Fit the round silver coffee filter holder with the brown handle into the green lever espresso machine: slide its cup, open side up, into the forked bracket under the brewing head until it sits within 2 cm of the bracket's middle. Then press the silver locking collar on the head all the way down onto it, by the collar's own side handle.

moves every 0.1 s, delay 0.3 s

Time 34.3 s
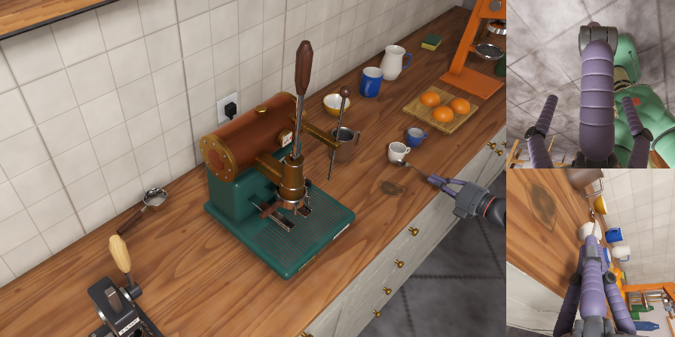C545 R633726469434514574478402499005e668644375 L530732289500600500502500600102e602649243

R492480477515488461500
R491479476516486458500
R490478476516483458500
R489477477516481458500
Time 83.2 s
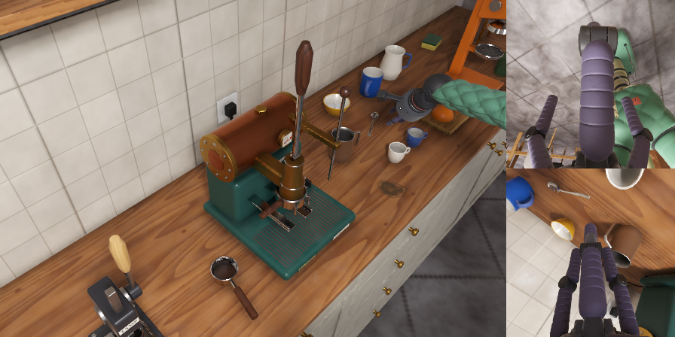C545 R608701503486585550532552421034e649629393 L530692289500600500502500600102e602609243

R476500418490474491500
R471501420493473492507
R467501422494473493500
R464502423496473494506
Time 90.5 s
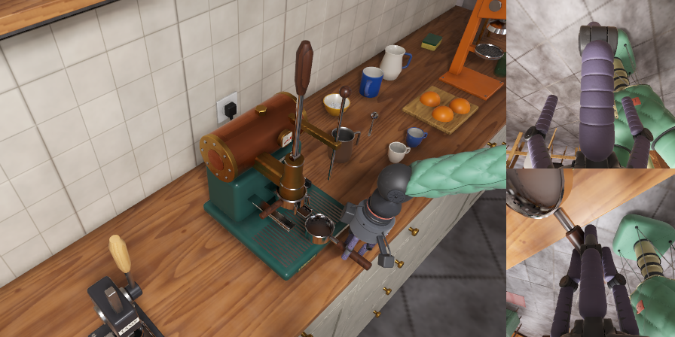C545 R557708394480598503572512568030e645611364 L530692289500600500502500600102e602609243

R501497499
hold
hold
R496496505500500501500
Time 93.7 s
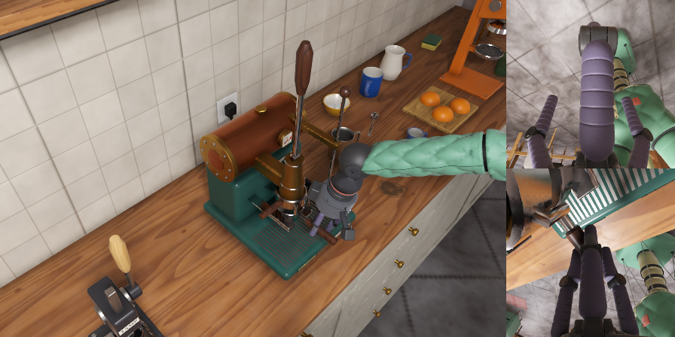C545 R541710412479598504571513569030e628620373 L530692289500600500502500600102e602608243

hold
R502496498
R504488498499500499500
R505477497499499499495
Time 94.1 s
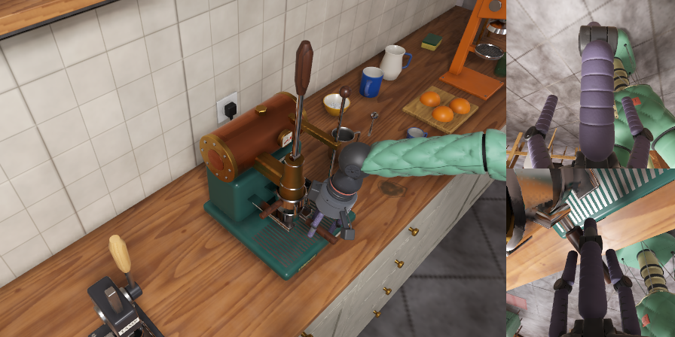C545 R541710412479598504571513569046e629620373 L530692289500600500502500600102e602608243

R501462494500497498500
R493453487502493496481
R476454477506486492500
R460462470510479488469
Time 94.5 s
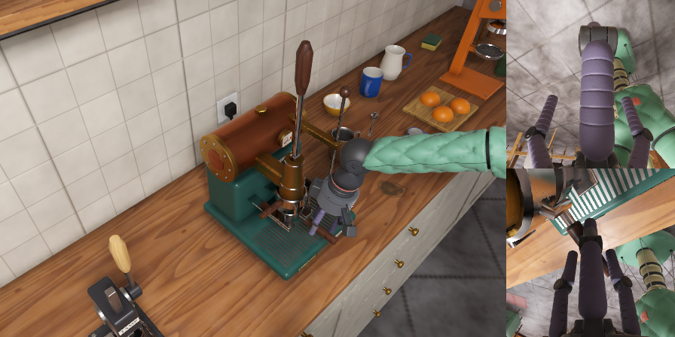C545 R542704412480598503571512570046e630618373 L530692289500600500502500600102e602608243

R447471472513474486500
R442477481515473487491
R445485503515475489500
R453493522514478492500
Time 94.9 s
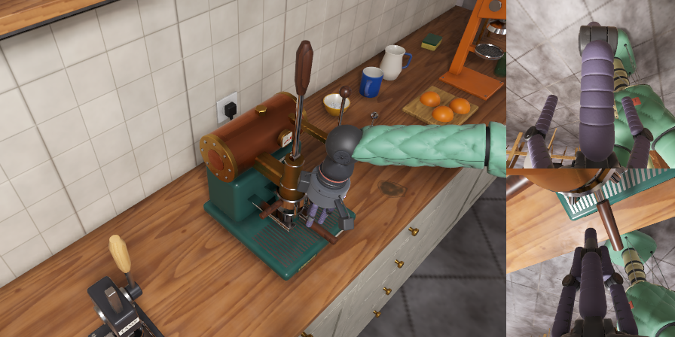C545 R533692405488599508559501581015e624617370 L530692289500600500502500600102e602608243

R466504529510484495500e451548499
R479512525507490497500
R490516515504495499500
R497516507
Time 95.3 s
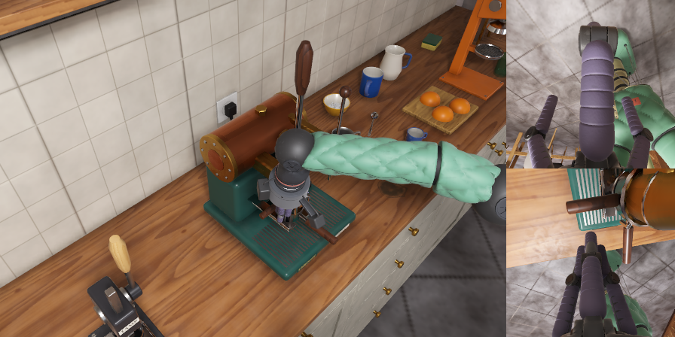C545 R514688408496597522531480593013e600631366 L530692289500600500502500600102e602608243

R500515501
R501515500
R501519499
R501524499
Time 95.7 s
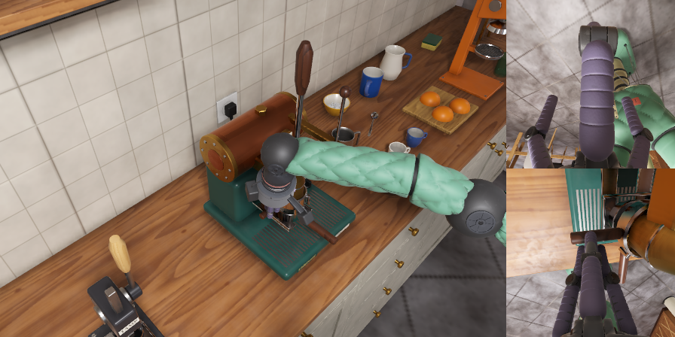C545 R511692412496597525527477593013e596636367 L530692289500600500502500600102e603608243

R501525499
R501516499
R503509499
hold
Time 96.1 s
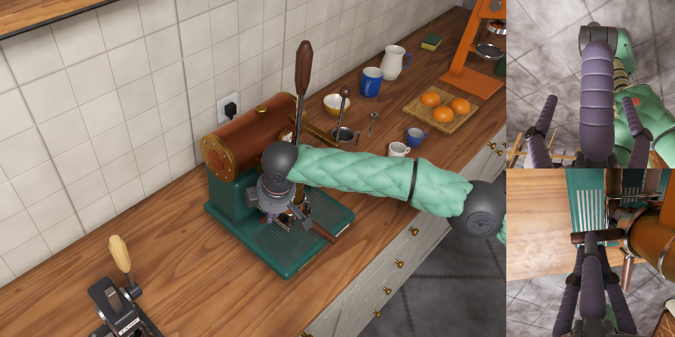C545 R510699412496597525527477593013e596638367 L530692289500600500502500600102e602608243

R502509499
hold
hold
R502500498
R502490496499499498503
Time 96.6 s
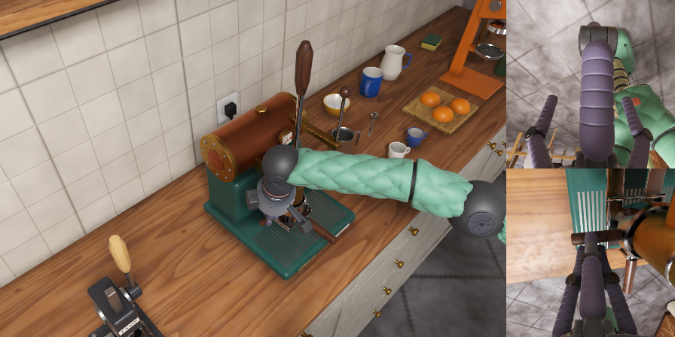C545 R511699412495596526527476593013e597638367 L530692288500600500502500600102e602608243

R503475493
R504459487500500499526
R508450475
R512453461500500500540
R515459450500500500540
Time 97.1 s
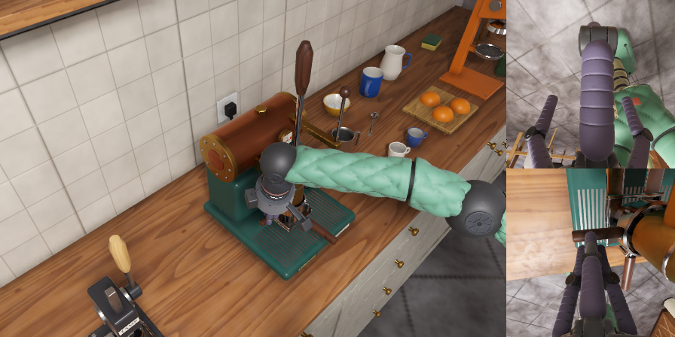C545 R511693411496597525526477594013e597636366 L530692289500600500502500600102e602608243

R516464445500500500540
R517468444500500500540
R516471448500500500532
R513477457
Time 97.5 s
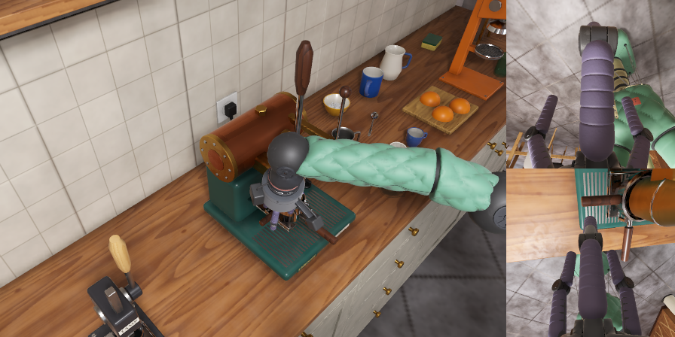C545 R514679396496597526527476593070e603625361 L530692289500600500502500600102e602608243

R510483468
R506490481
hold
R502497496
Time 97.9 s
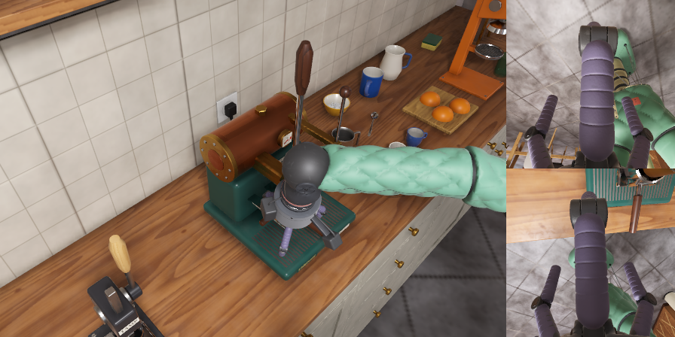C545 R519671381496596526527476593102e609617355 L530692289500600500502500600102e602608243

hold
hold
hold
hold
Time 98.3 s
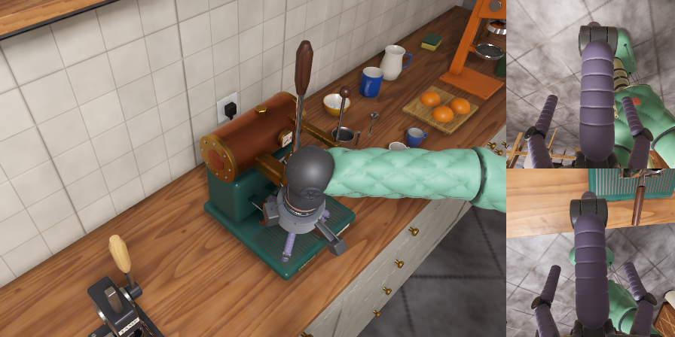C545 R519671379496597526527476593102e609617355 L530692289500600500502500600102e602608243

hold
hold
hold
hold
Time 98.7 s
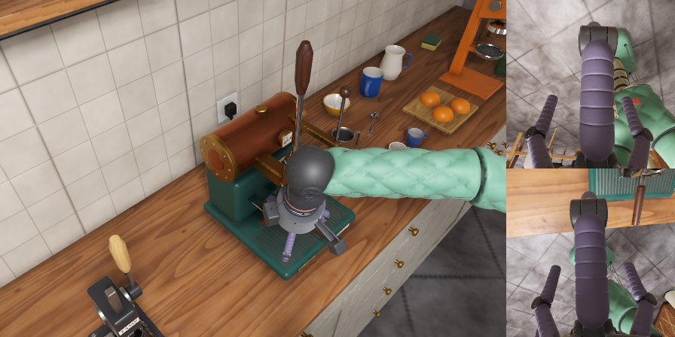C545 R519670379496597526526476593102e609617355 L530692289500600500502500600102e602608243

hold
hold
hold
hold
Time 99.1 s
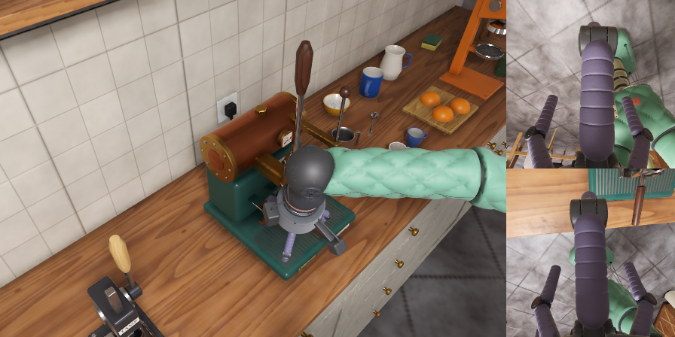C545 R519670379496597526526476593102e609617355 L530692289500600500502500600102e602608243

done
